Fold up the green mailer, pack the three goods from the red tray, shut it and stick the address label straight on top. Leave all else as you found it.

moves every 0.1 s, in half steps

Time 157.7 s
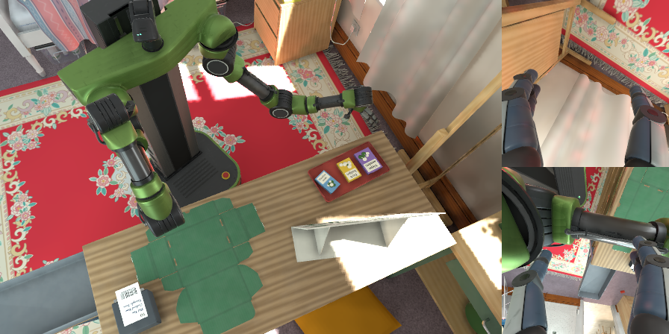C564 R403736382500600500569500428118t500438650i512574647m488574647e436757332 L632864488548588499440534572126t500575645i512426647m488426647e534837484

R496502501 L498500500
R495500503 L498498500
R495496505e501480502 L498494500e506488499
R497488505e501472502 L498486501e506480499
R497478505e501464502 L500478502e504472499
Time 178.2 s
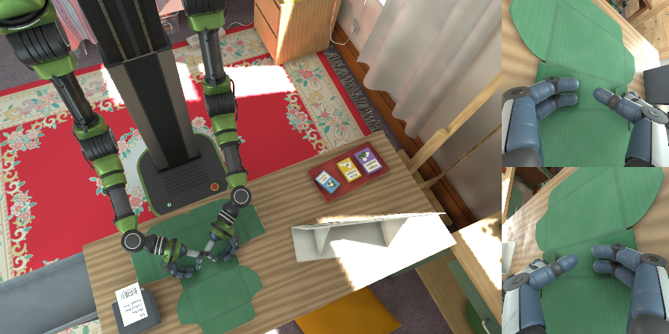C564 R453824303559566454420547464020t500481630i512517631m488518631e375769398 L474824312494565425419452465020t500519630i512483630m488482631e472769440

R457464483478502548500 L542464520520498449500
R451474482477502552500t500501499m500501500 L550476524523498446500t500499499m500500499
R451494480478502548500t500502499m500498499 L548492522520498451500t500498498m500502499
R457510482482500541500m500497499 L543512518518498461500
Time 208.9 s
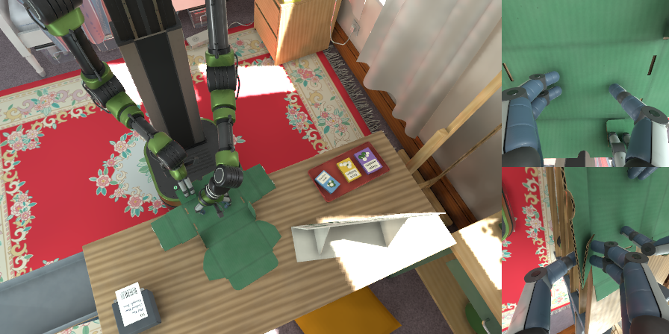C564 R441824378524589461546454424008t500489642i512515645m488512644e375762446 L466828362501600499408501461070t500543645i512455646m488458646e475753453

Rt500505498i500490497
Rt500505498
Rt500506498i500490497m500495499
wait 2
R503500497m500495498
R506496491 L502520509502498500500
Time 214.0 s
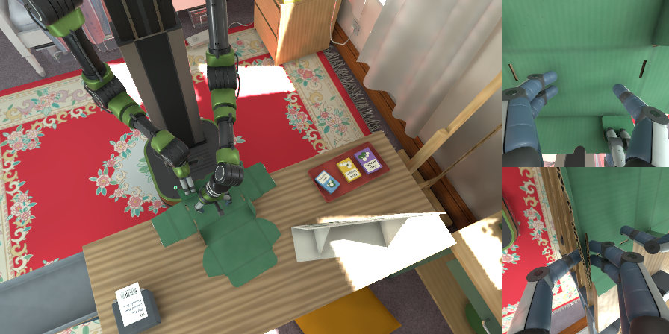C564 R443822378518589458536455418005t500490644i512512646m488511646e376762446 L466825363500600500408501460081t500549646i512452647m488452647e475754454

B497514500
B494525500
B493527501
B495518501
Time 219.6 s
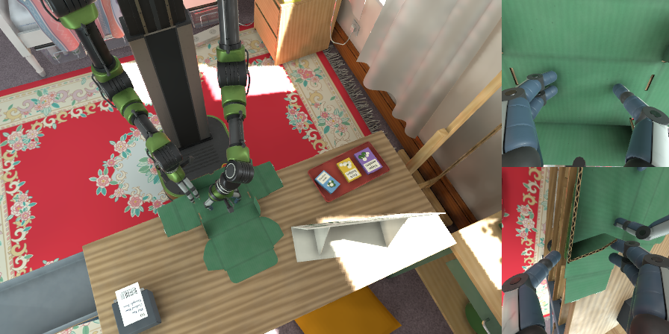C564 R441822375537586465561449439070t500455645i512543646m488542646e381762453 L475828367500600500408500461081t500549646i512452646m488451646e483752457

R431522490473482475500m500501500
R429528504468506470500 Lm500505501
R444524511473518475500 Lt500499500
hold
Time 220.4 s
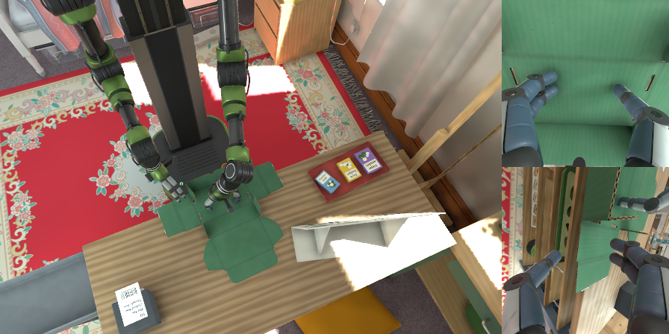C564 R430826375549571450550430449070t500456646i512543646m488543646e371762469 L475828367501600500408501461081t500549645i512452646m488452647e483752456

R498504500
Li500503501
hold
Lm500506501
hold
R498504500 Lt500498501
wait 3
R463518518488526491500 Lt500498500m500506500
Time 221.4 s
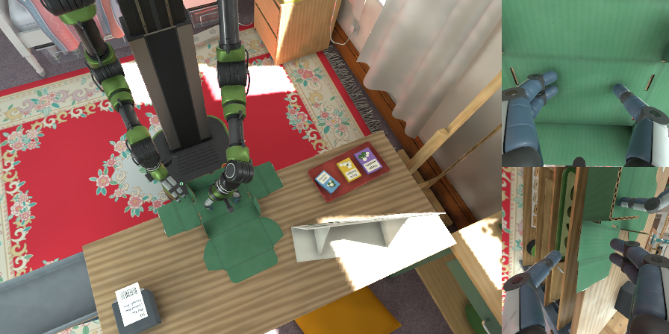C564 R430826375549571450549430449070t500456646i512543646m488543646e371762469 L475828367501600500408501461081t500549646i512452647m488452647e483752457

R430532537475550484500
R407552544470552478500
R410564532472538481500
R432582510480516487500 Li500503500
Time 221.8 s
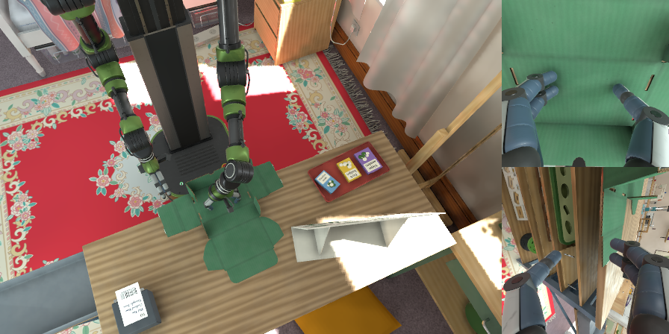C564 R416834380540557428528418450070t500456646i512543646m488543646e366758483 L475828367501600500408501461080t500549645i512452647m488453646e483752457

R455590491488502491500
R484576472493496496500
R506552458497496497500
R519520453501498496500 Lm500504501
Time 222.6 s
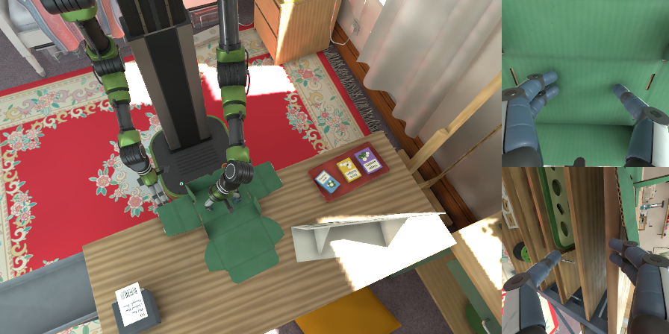C564 R417839371547553429518416449069t500456646i512540646m488543646e372760476 L475828366501600500408501461080t500549645i512452647m488453646e483752456

R530418503541508465500i500503500
R539414507549506468500
R545414509549498477500i500506500 Lm500502501
R549420510544492488500i500507501
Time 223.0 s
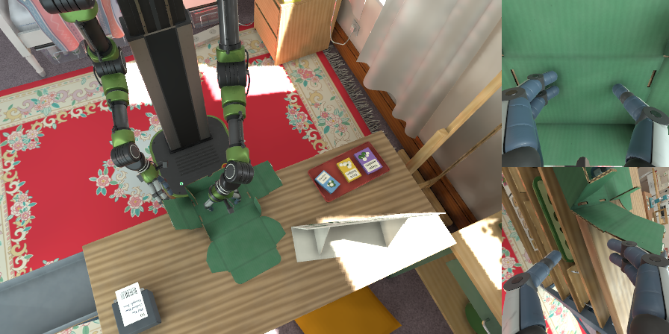C564 R423825373554561443503431428068t500456646i512539646m488543646e374761474 L475828366501600499408501461079t500549645i512452647m488454647e483752456

R553428511537488499500 Li500502500m500501501
R558440514529488509500i500507500 Lm500500501
R561448519521488515500
R561458521514490518500 Lm500499501
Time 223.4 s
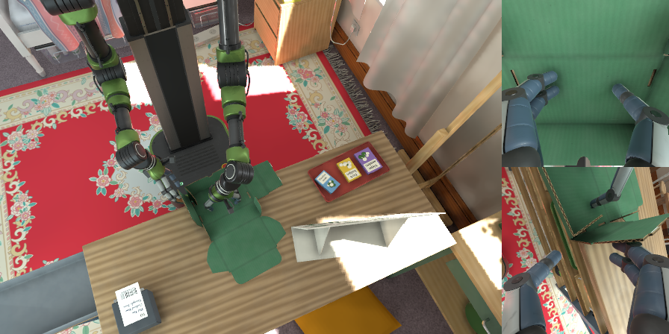C564 R433815375554572457511443418072t500456646i512546647m488543646e374762467 L475828366501600500408501461079t500549645i512452647m488454647e483752456

R555468519510492519500i500501500
R538480513i500499500
R515492508502498507500t500504500i500497500m500496500 Lm500498501
R482502508500508498500t500505500i500496500m500495500
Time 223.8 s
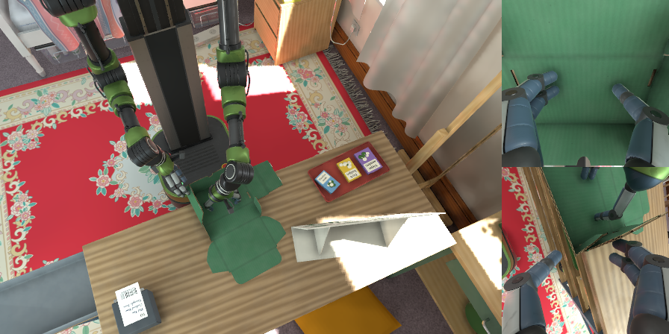C564 R439812378550577461517447417069t500458646i512546647m488541646e375762462 L475828366501600500408501461079t500549645i512452647m488454647e483752456

R456508510498520493500i500491500m500495500 Li500501500m500497501
R439514514498532491500t500505500i500488500m500495500
R432516517499540494500t500505500m500495500 Lm500496501
R433518515503546497500t500505500i500495500m500495500 Lt500500501
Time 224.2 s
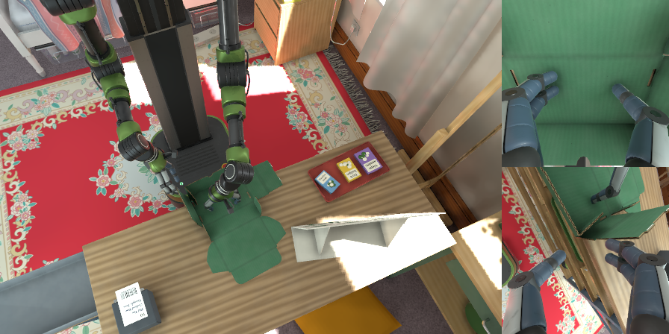C564 R430813380545575452499446416055t500463646i512535647m488535646e372761471 L475828366501600499408501461078t500548645i512452647m488454647e483752456

R439518514505548497500m500498500 L500516510t500495500i500505500m500503500
R465506516511552490500t500511498i500492499m500491499 L506498516t500488500i500512500m500512500
R495492519515552481500t500504500i500496500m500497500 L516474518i500512500
R517480523517554473500t500505500i500490500m500494500 L539440509t500488500i500512500m500512500
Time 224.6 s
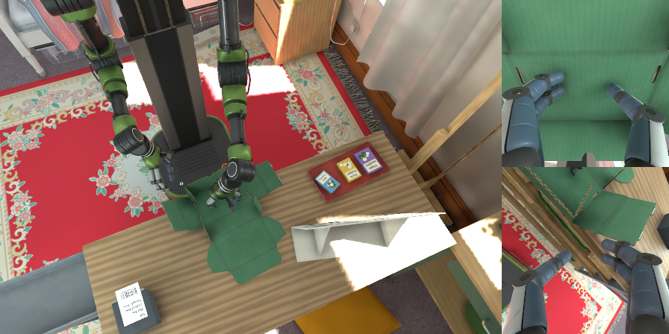C564 R425813382534576445471453417042t500471645i512530646m488530646e370760479 L477826368500600500408500462058t500538646i512463647m488463647e483753458

R525476524518554469500t500504500i500495500m500496500 L563412494500500502500t500488500i500512500m500512500
R528476519518554469500t500505500i500495500 L586412484505498505500t500495499i500504499m500504499
R532476512520550470500t500504500i500497500m500496500 L604428478508498510500t500485496i500512498m500512498
R541478500522546470500t500506499i500495499m500495500 L616456470515496516500t500498500i500502500m500501500
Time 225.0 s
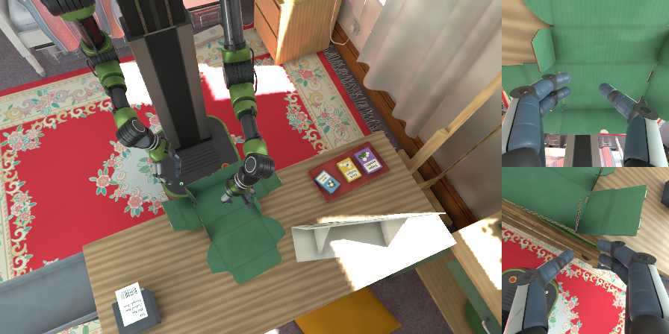C564 R430809385529577443439469427032t500475645i512524646m488525646e366758482 L491812365496600502408497461035t500525644i512474646m488474646e488751456

R552480490523542473500t500515495i500487497m500488497 L622480470518496519500t500493498i500506499m500506499
R567482479524538475500t500502500i500498500m500499500 L607496472516496518500t500501502i500501501m500501501
R577484469524534475500t500495502i500503501 L583506481513498515500t500496500i500503500m500503500
R583486464526530475500 L545512490t500487497i500510498m500510498
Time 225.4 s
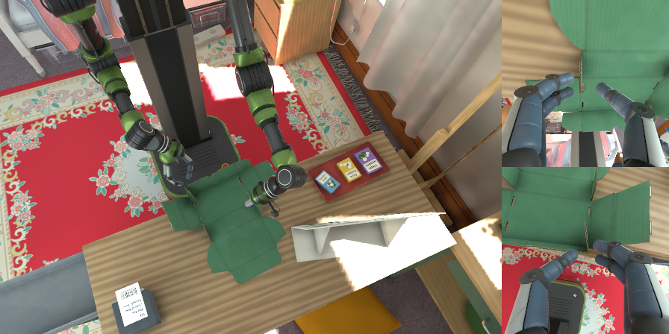C564 R441806381528581448421489440026t500479645i512521646m488522646e367760476 L508811361485598511409491458030t500523645i512476646m488476646e501740442

R583490460526528477500m500502501 L519516498t500498500i500502500m500502500
R584498458525524479500 L501518502502500500500t500492498i500508499m500508499
R582510456522522485500 L497520503t500507503i500496502m500496502
R579522455519518488500 L496520501
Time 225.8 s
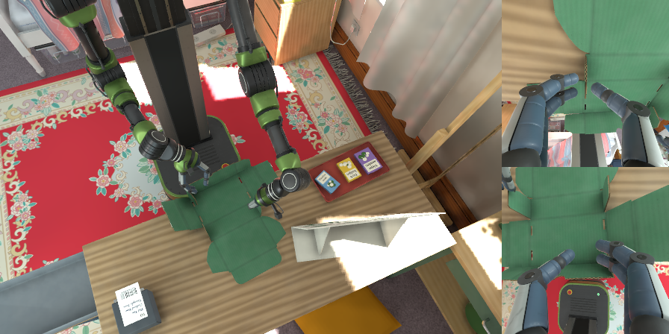C564 R456806374530585456413506451030t500476646i512523646m488523647e373762463 L510814361484598512410491458022t500519644i512481646m488480646e504735439

R574534456516514494500 L496522501t500507502i500495501m500495501
R560542463514510495500 L496522501
R548550472509506498500 L493522502
R529554482507504498500 L493520502
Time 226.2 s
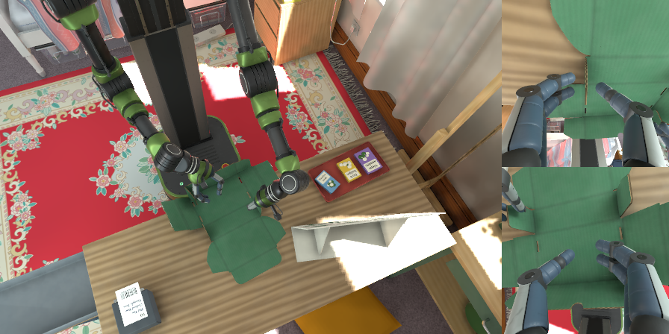C564 R467813368529587461410511457030t500476646i512523646m488523647e381762453 L509817362484598512410491458030t500524646i512477647m488477647e504734437

R514558491502502499500 L493520504
R503560497 L495520505
R498558500 L495520503
R498544501
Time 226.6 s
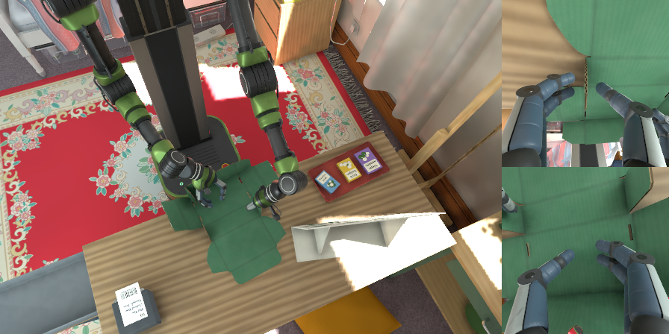C564 R468822367529588462410512458030t500476646i512523646m488523647e383762450 L509821362485598512410491458030t500524646i512477647m488477647e504733436

hold
hold
hold
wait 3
R498500501 L496502501
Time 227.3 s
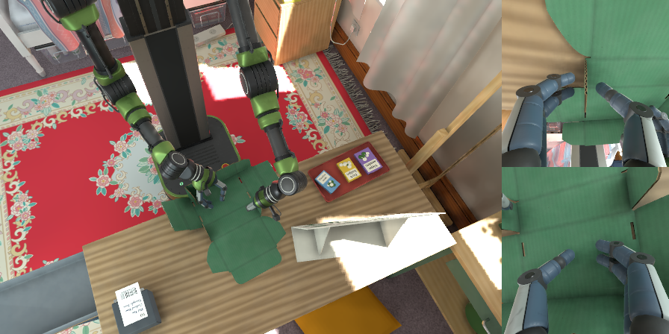C564 R468824367530587462410512458030t500476646i512523646m488523647e383762449 L509821362485598512410491458030t500524646i512477647m488477647e504732436

hold
hold
hold
R498504500500498500500 L498504500500498500500t500496500i500504500m500504500
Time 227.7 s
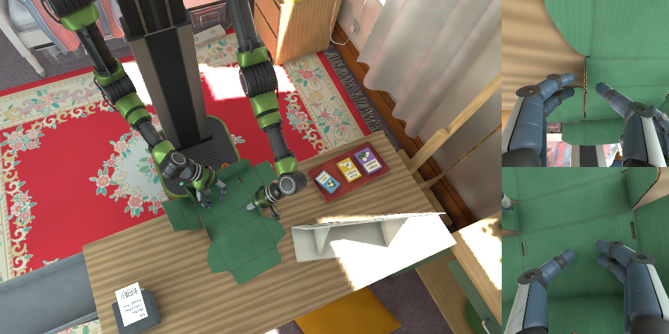C564 R468824368529587462410512458030t500476646i512523646m488523647e383762450 L508821362485598512410491458030t500524646i512477647m488477647e504733436

R499506498 L500504500500496500500t500495500i500505500m500505500
R497508495500496500500 L500506500t500495500i500505500m500505500
R498508493 L500506500500496500500t500495500i500505500m500505500
R498510493500496500500 L498506500500496500500t500495500i500505500m500505500
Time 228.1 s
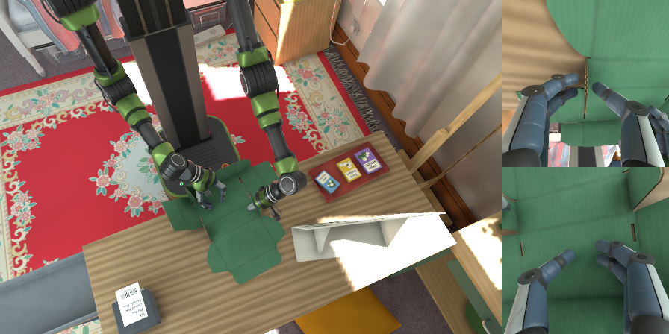C564 R468825367530588462411512456030t500476646i512523646m488523647e384762449 L509822362484598512411491456018t500517646i512483647m488483647e504732436

R499510496500496500500 L498506500498496500500t500495500i500505500m500505500
R499510496500496500500 L498506501498496500500t500495500i500505500m500505500
R499508496500496500500 L500506502500496500500t500495500i500505500m500505500
R497510495500496500500 L500506500500494500500t500495500i500505500m500505500
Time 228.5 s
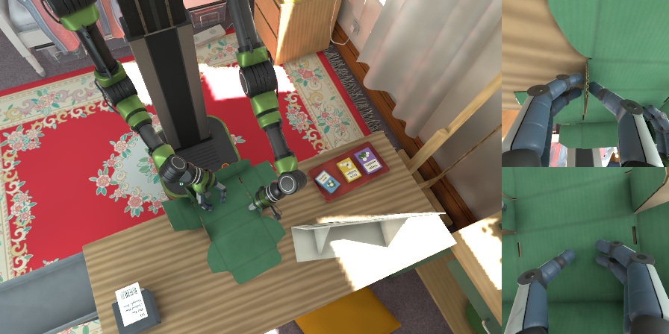C564 R468826366531588463412512454030t500476646i512523646m488522646e385762447 L509822362484598511412491454006t500511646i512489647m488489647e504734437

R497510495500496498500 Lt500495500i500505500m500505500
R499510496 Lt500495500i500505500m500505500
L498504500498498500500t500499500i500505500m500505500
R500508498500498500500m500503502 L495500503489500495500t500491496i500507497m500507497
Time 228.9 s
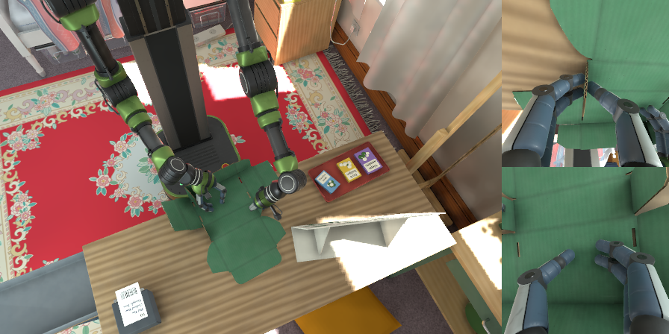C564 R468826365532587463412512453029t500476646i512523646m488520645e385762446 L509823362484598510413490452000t500509646i512492647m488492647e504734437

Rm500504502 L494498509480500489500t500482490i500513493m500513493
L490494514471502485500t500475484i500518489m500518489
R498508501m500505503 L488490518463502481500t500476485i500518490m500517490
Rm500506503 L485488521458502478500t500477486i500519490m500518491
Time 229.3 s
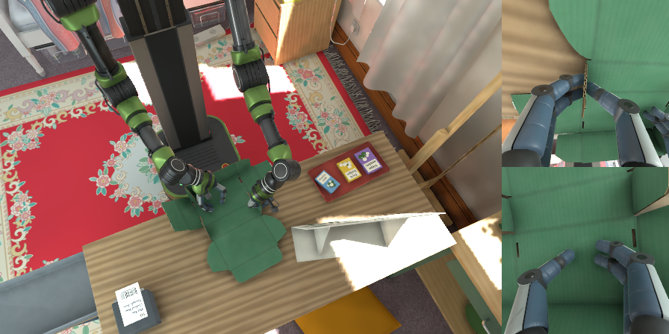C564 R468826365531588464413512453029t500476646i512523646m488520645e385762446 L508822364493600493411491455000t500506644i512492646m488493646e498747452

Rm500507503 L482488523452502476500t500478487
L482490524451502474500i500520490
Rm500508503 L480494524450502476500
Rm500509503 L479496526450504476500
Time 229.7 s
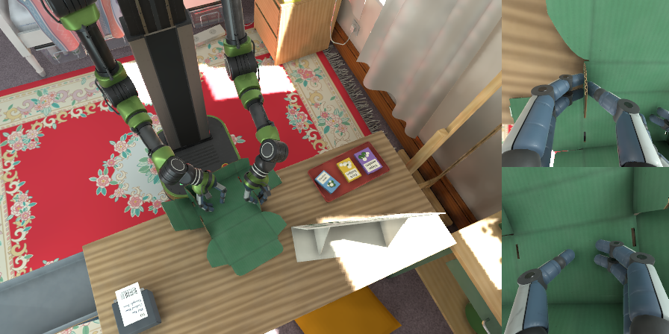C564 R468826365531588464413512453028t500476646i512523646m488520645e385762446 L506820367507594467410492458000t500507644i512492647m488493645e490758472

Rm500510504 L479500526448504475500
L481502526449504473500
Rm500510504 L481504526448502475500
Rm500510503 L482506524450502476500i500522488
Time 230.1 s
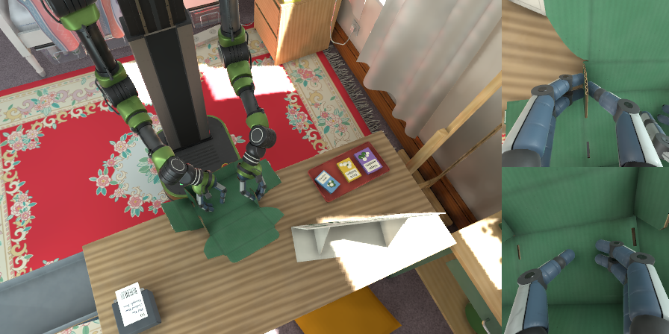C564 R468826365531588464413512453029t500476646i512523646m488521646e385762446 L504819371519579441408494462000t500507644i512492647m488493645e483762489

Rm500511503 L481510526458504478500
L483516527467504482500
L483520527481506485500
L483526527492506490500
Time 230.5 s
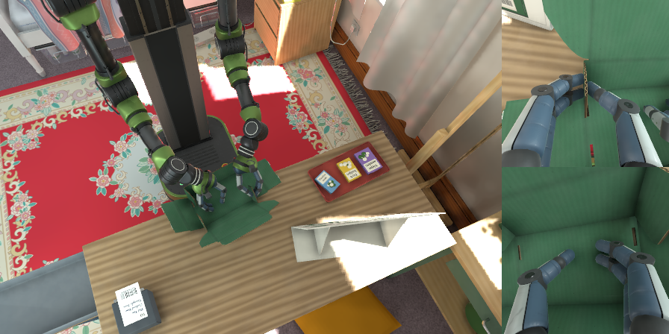C564 R468826365531588464413512453030t500476646i512523646m488522646e386762446 L502820374526564428407497464000t500507644i512492646m488493645e479763500

Rm500511503 L481532526500506492500
L481538526503506495500
L481546526505504495500
L484550525507504496500t500477487i500520491m500518491
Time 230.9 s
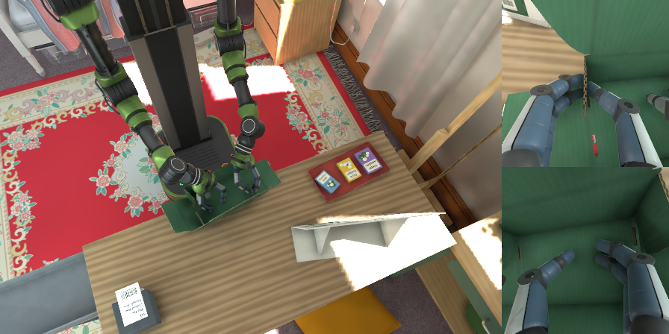C564 R468826366532588463413512453030t500476646i512523646m488522647e386762446 L500822378527563427406501466000t500506644i512492646m488493646e478762503

L488544518507502496500
Rm500511503
hold
hold
